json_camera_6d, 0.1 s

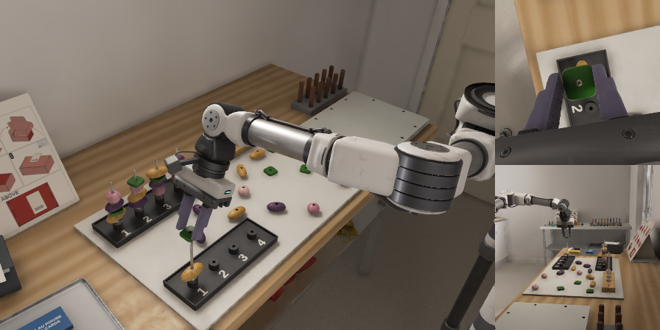R -113 124 912, -32 91 26, -76 -41 50, 32. Base. Camera 1643, 5 -81 -58
{"arm": {"position": [-0.113, 0.124, 0.912], "rotation": [-0.564, 0.036, -0.825, -0.762, -0.408, 0.503], "gripper": 0.032}, "base": [0.000, 0.000, 0.000]}

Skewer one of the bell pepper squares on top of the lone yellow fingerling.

{"arm": {"position": [-0.113, 0.125, 0.912], "rotation": [-0.563, 0.036, -0.825, -0.763, -0.406, 0.503], "gripper": 0.029}, "base": [0.000, 0.000, 0.000]}
